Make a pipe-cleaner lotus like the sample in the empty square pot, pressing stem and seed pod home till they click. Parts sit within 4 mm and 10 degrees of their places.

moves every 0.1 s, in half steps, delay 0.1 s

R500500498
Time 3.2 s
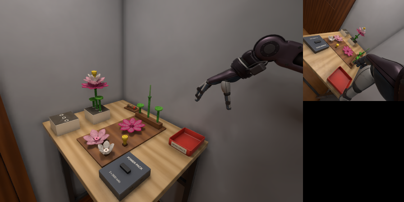C522 R554545360500600500419500558081t513490603i518589604m503590605r489590602l476588586e629509312

hold
Ri501500500r500491501l500498501
Rm501500500r500464495l502480506
Ri502500500m502500500r502446473l505455497
Rr502457456l506449473
Rl503468461
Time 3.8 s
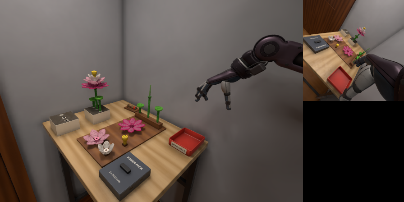C522 R554545360500600500419500558081t513490603i519589604m505590605r490542587l479554589e629509312

Rl502490471
Rl501499488
Rr500500496l501500495
Rr500500498l500500498 B501501499
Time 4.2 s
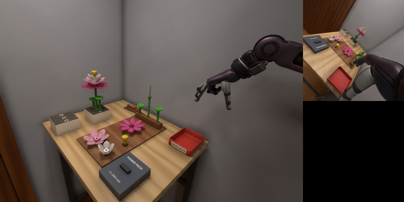C522 R554545360500600500419500558081t513489603i520589604m505590605r491533559l482532553e630509312

Rr500500498l500500498 B503505497
Rr500500499l500500499 B506510495
B510515492
B513520489
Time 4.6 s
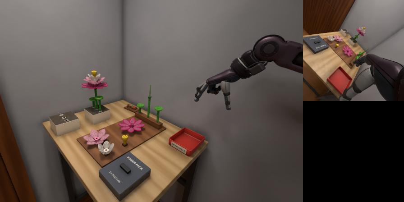C522 R553544360500600500419500559081t513489603i520589604m505590605r491533556l482532551e626509310

Rr500501499 B516525487
B519530484
B523534482
B525538479
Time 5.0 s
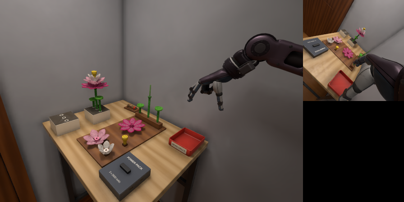C522 R545544358500600500422500563081t513489603i520589604m505590605r491534555l482532550e615509305

B528542477
B530545476
B532548474
B534551472
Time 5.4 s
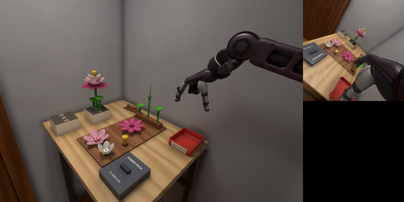C522 R532544355500600500427500568081t513489603i520589604m505590605r491534555l482532550e598509297

B536554470
B537556470
B539557469
B541559467
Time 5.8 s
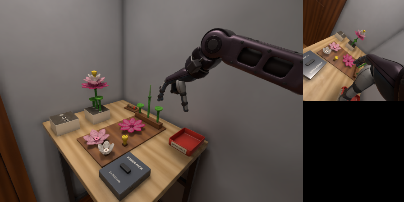C522 R516544353500600500433500574081t513489603i520589604m505590605r491534555l482532550e576509290

B541560467
B540560467
B541561466
B541560467
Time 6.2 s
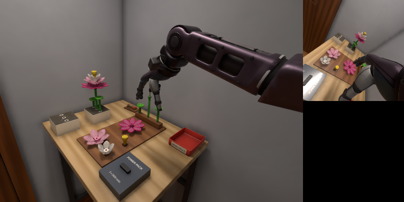C522 R497545353500600500441500581081t513489603i520589604m505590605r491534555l482532550e551509284

B541561467
B540560468
B539558468
B537555470
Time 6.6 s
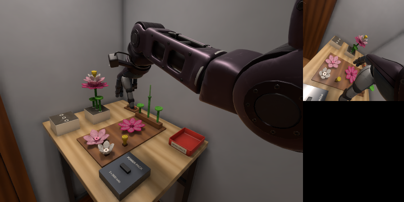C522 R479545355500600500449500586081t513489603i520589604m505590605r491534555l482532550e526509280

B536553471
B534551472
B532548473
R500498498 B531546475
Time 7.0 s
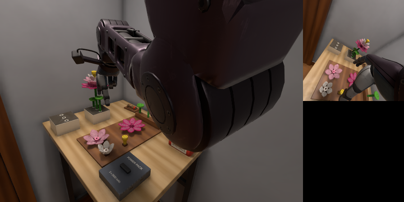C522 R464545358500600500457500590081t513489603i520589604m505590605r491534555l482532550e504509279

B528542478
B525538480
B522534481
B519530483
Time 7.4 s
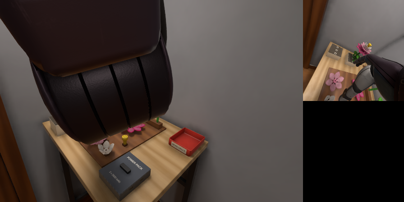C522 R451544361500600500463500593081t513489603i520589604m505590605r491534555l482532550e487509280

B516525486
B513520490
B510515492
B507511494
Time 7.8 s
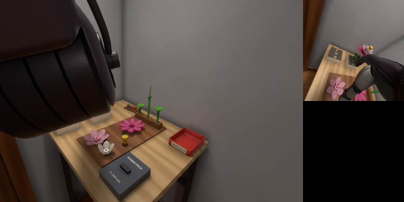C522 R444544363500600500467500594081t513489603i520589604m505590605r491534555l482532550e479509281

B504506497
B504502497
B511502490
B523504480
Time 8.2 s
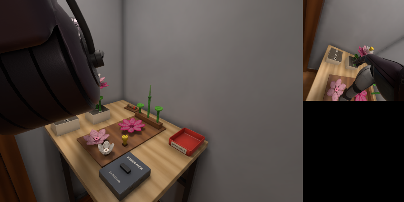C522 R444544364500600500468500595081t513489603i520589604m505590605r491534555l482532550e477509282

B535507470
B545508462
B552509456
B558510451
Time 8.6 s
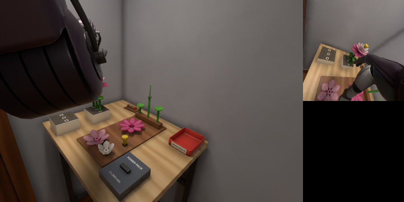C522 R449544377500600500478500597081t513489603i520589604m505590605r491534555l482532550e474509294

B559510449
B559510448
B555509452
B550508457
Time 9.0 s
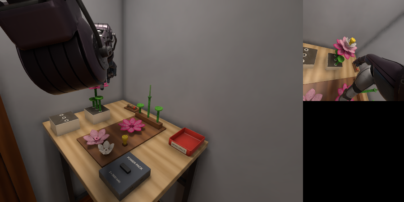C522 R460545396500600500493500600081t513489603i520589604m505590605r491534555l482532550e472509309

B541507465
B532506473
B519504483
hold
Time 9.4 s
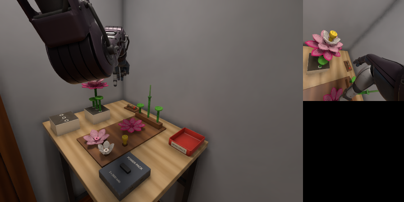C522 R469545408500600500503500600081t513489603i520589604m505590605r491534555l482532550e472509317

hold
hold
hold
hold
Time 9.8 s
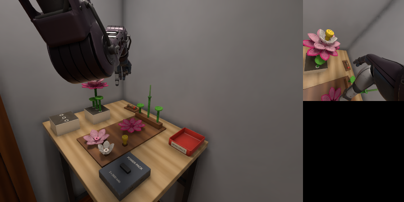C522 R470544406500600500503500600081t513489603i520589604m505590605r491534555l482532550e472509318

hold
hold
hold
Rt500501500i500499500m500499500
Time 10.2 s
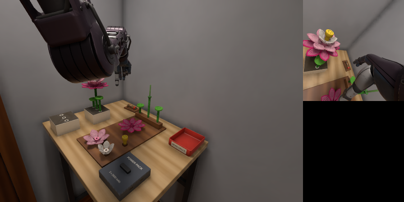C522 R469545407500600500503500600081t513489603i520589604m505590605r491534555l482532550e472509318

R498498500500504500500t500512501i500485501m500488500
R500496502500508500500
R507492507500516500500t500513501i500488500m500488500
R516492514500524500500t500506500m500495500
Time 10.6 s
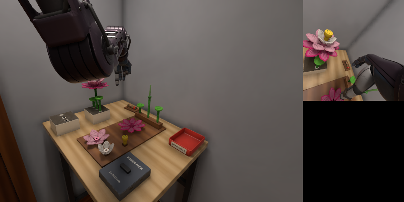C522 R470544407500600500507500600064t513500604i520575605m505579605r491534555l482532550e470509318

R535498531500530500500t500505500m500495500
R554504549500534498500t500510500i500495500m500495500l500500499
R564508561500534498500t500501500i500500501m500498500
R566510565500534500500i500501500
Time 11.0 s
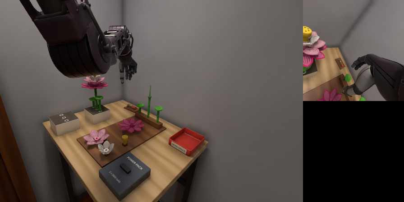C522 R478544415500600500528500596050t513509605i520570605m505572605r491534555l482533550e468507328

R561504556502532500500
R549498541502530498500
R532496524502526498500e505480534
R518496512500522498500e511486521
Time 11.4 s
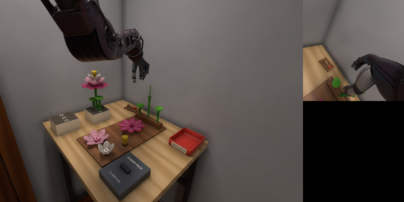C522 R490545426500600500549500587054t513506605i520572605m505573605r491534555l482532550e469501339

R508496503500516498500e507492509
R502496502500510500500
hold
R498500498502502500500
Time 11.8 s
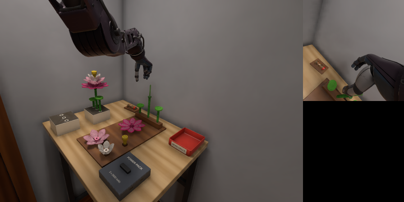C522 R492545427500600500557500582054t513506604i520573605m505573605r491534555l482532550e469500341

hold
hold
hold
hold
hold
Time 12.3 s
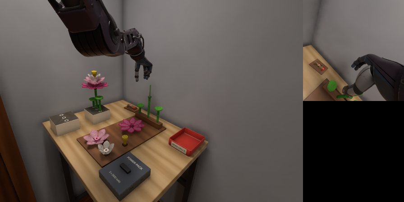C522 R492545427500600501558500582054t513506604i520573605m505573605r491534555l482532550e469500340

R495498497
hold
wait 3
R498506498e500508502
R498520498e500522502
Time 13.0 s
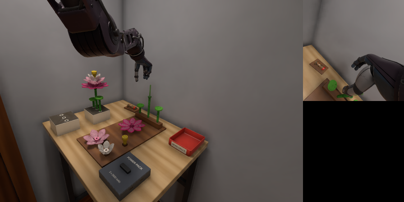C522 R492545427500600500558500582054t513506604i520573605m505573605r491534555l482532550e469501340

R498536498e502536502
R498548500e500542502
R498552500e500544502
R498550498e500544502
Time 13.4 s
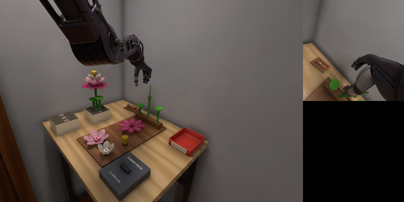C522 R492553427500600500558500582054t513506604i520573605m505573605r491534555l482532550e469509340

R498542498e500542500
R498538498e500540500
R498536498e500540500
R498538498e502542500
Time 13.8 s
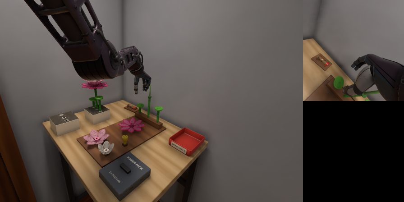C522 R492563427500600500558500582054t513506604i520573605m505573605r491534555l482532550e469518340

R498540498e502542500
R498536498e502542502
R498524498e502538502
Re502522502
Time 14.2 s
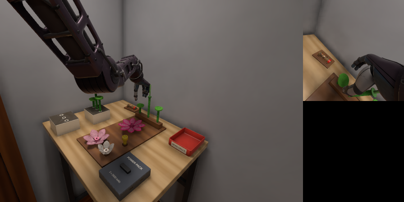C522 R492571427500600500558500582054t513506604i520573605m505573605r491534555l482532550e469526340

hold
hold
hold
hold
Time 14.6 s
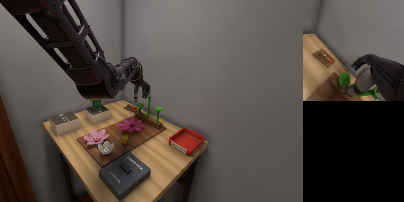C522 R492571427500600500558500582054t513506604i520573605m505573605r491534555l482532550e469527340

R500512498
R502524498498500500500
R504534499
R502536500t500505500i500495500m500495500
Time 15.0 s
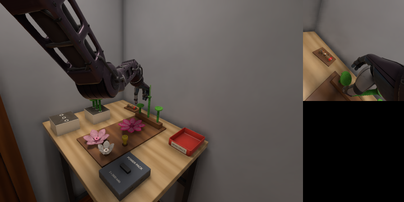C522 R493575427500600499558501582054t513506604i520573605m505573605r491534555l482532550e469527341

R500532498
R498522498t500505500i500495500m500495500
R498510498t500504500i500495500m500495500
Rt500504500i500495500m500495500
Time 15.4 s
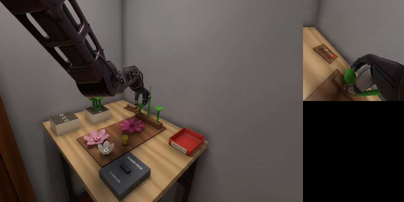C522 R493580427500600499558501582043t513511605i520567605m505567605r491534555l482532550e469526341

Rt500504500i500495500m500495500
Rt500499500i500501500m500495500
Rt500501500i500499500m500499500
Rt500506499i500497499m500498499
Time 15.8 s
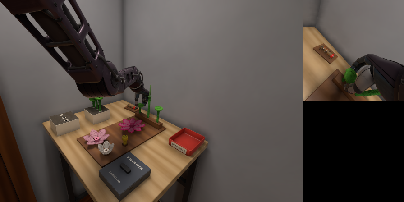C522 R493581427500600500558501582040t513511605i520565605m505563606r491534555l482532550e469527341

Rt501512498i500495499m500497498r500500497l501501498
Rt500510499m500497499
R498490498i499495500m500496499
R498480498r500500498l500500498
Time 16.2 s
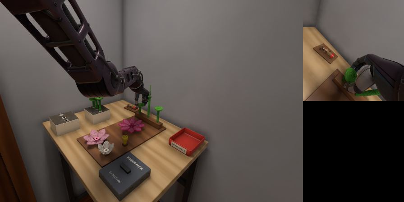C522 R493580427500600499558501582037t513514604i520564605m505563605r492534553l482533548e469527341

R500464500t501509499m500495499r500500498
R500452498r500500498l500500498
R498444498r500500498l500500498
R498446498t501510499r500500498
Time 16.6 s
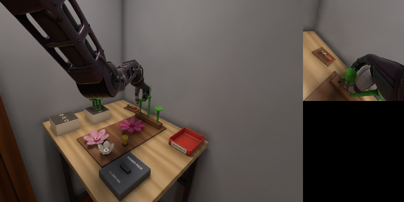C522 R493571427500600500558500582037t513513604i520563605m505562605r492534550l482533545e470527340

R498458500i500495499r500501498l500501498
R500474500t501511498i500494499r500501498
R500488498
Rr500501499l500501499
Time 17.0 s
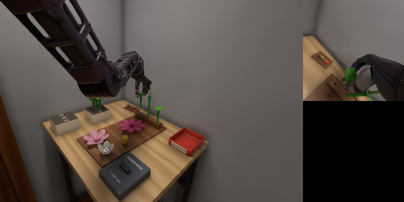C522 R493565427500600500558501582036t513514604i520563605m505562605r492535548l482534544e470527341

R498498498m500495499r500501499
Rt501511499
Ri499494499
R496498499500498500500
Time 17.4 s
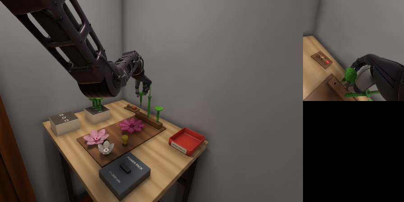C522 R493565427500600499558501582036t513514604i520563605m505561605r492536547l481535543e470527341

R493498497500494500500
R482498490500488500500
R463498479500484502500
R444498460500480502500
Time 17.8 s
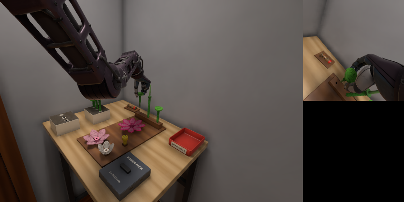C522 R489565425499600499552501586036t513514604i520563605m505561605r492536547l481535543e470528338

R427500440500478502500
R419500427501476504500
R418500421501476504500e491532423
R420500421500478502500e511522424
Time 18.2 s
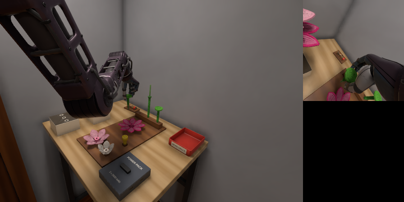C522 R474565411498600500537501593036t513514604i520563605m505561605r492536547l481535543e467535323

R417502419498478502500e513516425
R415502419499478504500
R414502422499478504500
R409500430499478504500
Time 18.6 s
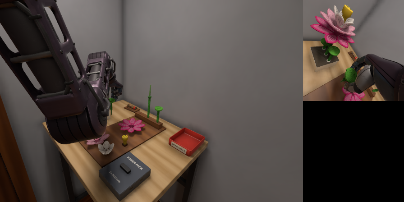C522 R457565395496600500522501598036t513514604i520563605m505561605r492536547l481535543e467539309

R404500441499478504500e492504459
R394498455499480504500e491502479
R391496472498484502500e482504503
R390494496500488502500e438510515
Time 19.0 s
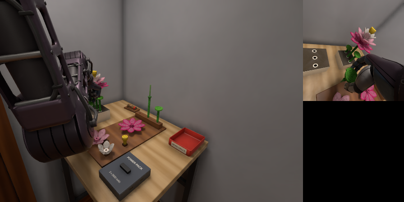C522 R436565385494600498508502600036t513514604i520563605m505561605r492536547l481535543e464540304

R392492524500490502500e397508525
R395492542
R401494553e435490564
R415504553500498500500e475486574
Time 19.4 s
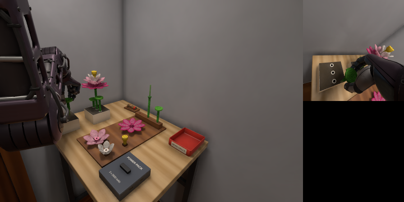C522 R414563392494600498504502600036t513514604i520563605m505561605r492536547l481535543e446540312

R434514544e496484569
R454518529e505488550
R476520514e510492529
R491516505e512498512
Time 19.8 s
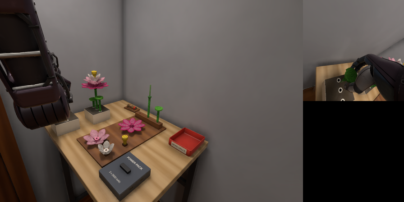C522 R404567399494600498503502600036t513514604i520563605m505561605r492536547l481535543e446537323

hold
R500502500
R498500500
hold
hold
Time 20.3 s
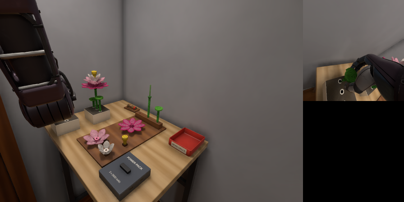C522 R404568399493600498503502600036t513514604i520563605m505561605r492536547l481535543e447537324

hold
R496504501
R494508503
R496510503
R498510502
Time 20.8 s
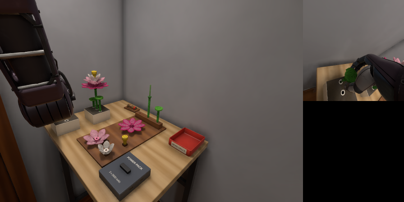C522 R403569400493600498503502600036t513514604i520563605m505561605r492536547l481535543e446537324

R500514500
R500518500
R502522498500502502500
R502522498501502504500m500497500
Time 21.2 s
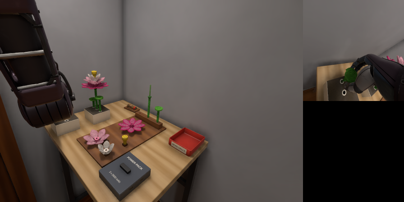C522 R404573400493600498503502600035t513514604i520563605m505561605r492536547l481535543e446537323

R502520498501500504500
R500516500
R500508500500500502500
hold
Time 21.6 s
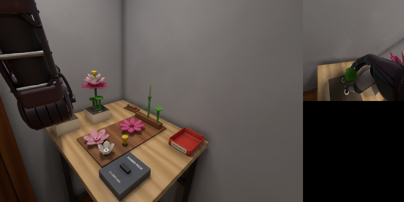C522 R404576400491600498504502600035t513515604i520564605m505561605r492536547l481535543e447538322

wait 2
Rt500506499i500496499m500498499
Rt500499500i500499500m500499500
Rt500498500i500502500m500502500
Rt500496500i500504500m500505500
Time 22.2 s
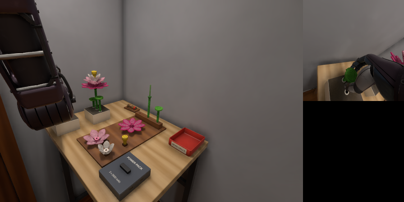C522 R404576400490600498504502600037t513513604i520564605m505561605r492536547l481535543e447538322

Rt500494500i500508500m500510500r500500501l500500501
Rt500495500i500506500m500508500r500499504l500500503
Rt500498500i500503500r500499503l500499503
Rm500501500r500499505l501498505
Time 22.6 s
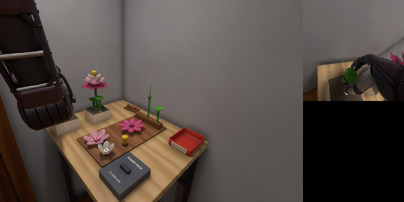C522 R404576400490600498504502600051t512508605i520571605m505570605r492535550l481535545e447538322

R498494498r500499504l500499503
R500484498r500499504
R500482500r500500502l500500501e516496512
Rl501499502e537490529
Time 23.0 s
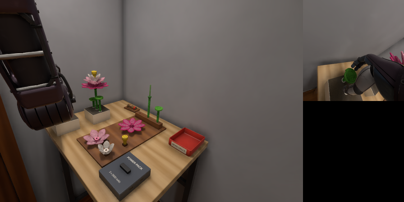C522 R404574400490600499504502600050t512508604i520571605m505571605r492534554l481534548e448537323

Rr500500501e551486541
R500500500e553480545
Rt500501500i500498500m500499500e549476547
R503490495t500510500i500489500m500495500e542480536
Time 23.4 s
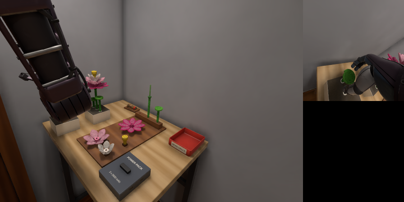C522 R404573400491600499504502600050t512508605i520571605m505571605r492534556l482533550e458534332

R509478491500498500500t500507500i500495500e531488518
R523466478500496498500i500495500m500495500
R541460464500494498500t500504500i500497500m500495500
R550458456502492498500t500501500i500499500m500497500e585476504
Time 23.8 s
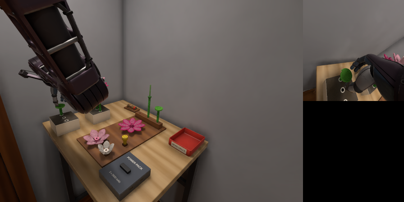C522 R408568397491600499502502600037t513515605i520564605m505565605r492534556l482533550e467532332

R552460456502492498500t500504499i499498500m500498499r500500499e621428551
R556466457500492498500t500501500m500499500r499500500e623404565
R573468463497494496500t500505499i500497499m500497499r500500499l500500499e610410534
R587466471497492496500t500500501i500499500m500498500r500500501l500501500e598428496
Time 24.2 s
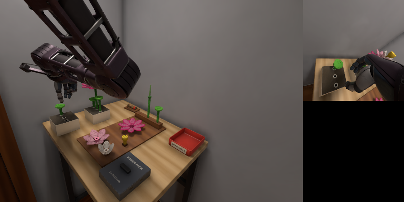C522 R420560388493600500496500600031t513518604i519561605m505562605r491534555l482533550e490517340

R595466488t500503500i500499500r500501500l500501500e593436474
R600472506500494498500t500498501i500501501r500500501l500500501e584436465
R601478526t500499500e574436467
R599484540e560444467
